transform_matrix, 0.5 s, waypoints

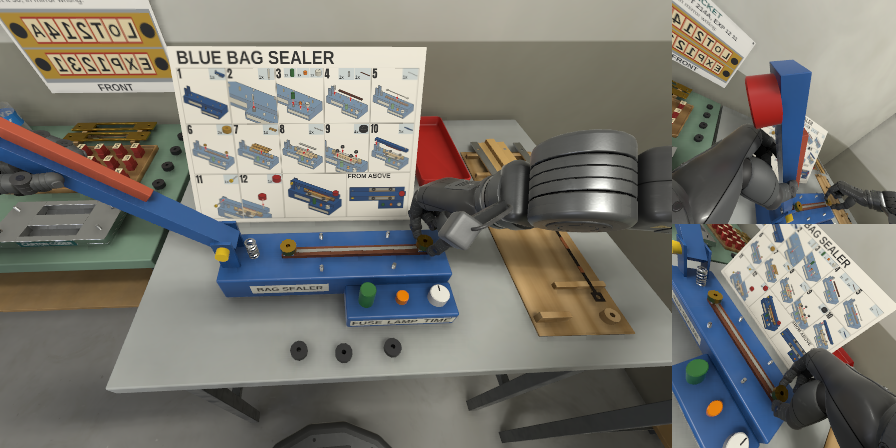R 419 -165 88, 0 0 -100, 92 39 0, 9, tips 15 30 124, 16 64 125, 6 44 72, -10 40 63, -21 39 57. L 432 269 243, -3 -99 -17, -100 3 0, 16, tips 15 -25 124, 15 -66 126, 6 -45 62, -10 -43 55, -22 -41 51. Base. Head -4 40. Camera 166 -5 445, 63 -5 -77, -7 -100 1
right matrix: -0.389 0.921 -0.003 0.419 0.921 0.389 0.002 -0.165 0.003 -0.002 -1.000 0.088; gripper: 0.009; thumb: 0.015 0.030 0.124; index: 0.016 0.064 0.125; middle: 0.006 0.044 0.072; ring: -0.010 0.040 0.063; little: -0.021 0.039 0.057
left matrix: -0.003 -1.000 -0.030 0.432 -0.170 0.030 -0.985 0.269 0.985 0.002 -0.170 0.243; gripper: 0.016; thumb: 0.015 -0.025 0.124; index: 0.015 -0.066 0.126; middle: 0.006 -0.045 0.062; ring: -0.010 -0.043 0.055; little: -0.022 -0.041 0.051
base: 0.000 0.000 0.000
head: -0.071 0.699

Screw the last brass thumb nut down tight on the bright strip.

right matrix: 0.637 0.771 0.001 0.420 0.771 -0.637 0.006 -0.165 0.005 -0.003 -1.000 0.089; gripper: 0.000; thumb: 0.017 0.042 0.121; index: 0.017 0.053 0.123; middle: 0.006 0.044 0.066; ring: -0.010 0.040 0.059; little: -0.021 0.039 0.053
left matrix: 0.002 -0.999 -0.034 0.432 -0.178 0.033 -0.983 0.269 0.984 0.007 -0.178 0.243; gripper: 0.001; thumb: 0.018 -0.039 0.120; index: 0.017 -0.051 0.122; little: -0.021 -0.040 0.051
head: -0.065 0.697
